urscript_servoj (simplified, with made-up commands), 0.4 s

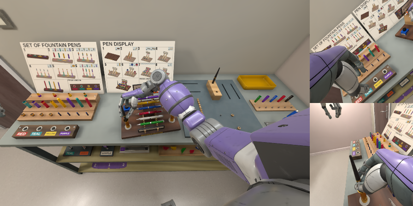R joints 42 12 -15 77 73 -86 -18, 447 -19 125, -48 48 -73, 67 74 5, 8, tips 16 35 125, 24 60 126, 6 57 126, -11 43 56. L joints 96 80 -84 98 98 -53 -15, 472 366 267, 0 0 -100, -86 50 0, 28, tips 15 -25 124, 24 -68 125, 6 -68 125, -10 -40 66. Torso joints 518. Base. Head -21 50. Camera 100 -28 589, 60 -23 -77, -36 -93 0
right: servoj([0.7285, 0.2072, -0.2701, 1.3353, 1.2655, -1.5017, -0.3111])
right: rq_move(234)
right: set_thumb([0.016, 0.035, 0.125])
right: set_index([0.024, 0.060, 0.126])
right: set_middle([0.006, 0.057, 0.126])
right: set_ring([-0.011, 0.043, 0.056])
left: servoj([1.6716, 1.3912, -1.4669, 1.7113, 1.7051, -0.9337, -0.2605])
left: rq_move(180)
left: set_thumb([0.015, -0.025, 0.124])
left: set_index([0.024, -0.068, 0.125])
left: set_middle([0.006, -0.068, 0.125])
left: set_ring([-0.010, -0.040, 0.066])
set_torso([0.518])
set_base([0.000, 0.000, 0.0000])
set_head([-0.3671, 0.8728])

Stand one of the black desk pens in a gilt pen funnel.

right: servoj([0.7259, 0.2063, -0.2662, 1.3334, 1.2710, -1.4991, -0.3190])
right: rq_move(205)
right: set_thumb([0.016, 0.028, 0.125])
right: set_index([0.024, 0.066, 0.126])
right: set_middle([0.006, 0.065, 0.126])
right: set_ring([-0.011, 0.042, 0.060])
left: set_ring([-0.010, -0.040, 0.067])
set_head([-0.3658, 0.8712])
